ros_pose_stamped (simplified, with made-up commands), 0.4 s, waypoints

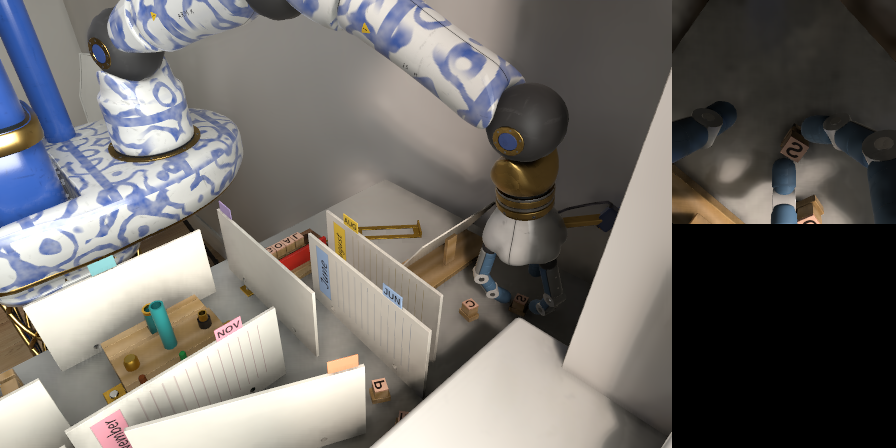R 270 -621 27, 20 -7 -98, -96 -22 -18, 44, tips 0 -45 147, 20 11 146, -20 11 147. Base. Camera -192 -813 470, 51 63 -59, 76 -65 -5
pose: {position: {x: 0.2697, y: -0.6211, z: 0.0271}, orientation: {x: -0.775, y: 0.623, z: -0.099, w: 0.034}}
gripper: {position: 0.0443}
thumb: {thumb_x: 0.0000, thumb_y: -0.0450, thumb_z: 0.1467}
index: {index_x: 0.0199, index_y: 0.0111, index_z: 0.1464}
middle: {middle_x: -0.0196, middle_y: 0.0113, middle_z: 0.1466}
base: {forward: 0.0000, left: 0.0000, turn_left: 0.000}

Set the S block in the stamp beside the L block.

pose: {position: {x: 0.2695, y: -0.6211, z: 0.0272}, orientation: {x: -0.775, y: 0.623, z: -0.099, w: 0.034}}
gripper: {position: 0.0373}
thumb: {thumb_x: 0.0000, thumb_y: -0.0452, thumb_z: 0.1467}
index: {index_x: 0.0155, index_y: 0.0083, index_z: 0.1464}
middle: {middle_x: -0.0142, middle_y: 0.0088, middle_z: 0.1466}
base: {forward: -0.0002, left: 0.0000, turn_left: 0.000}
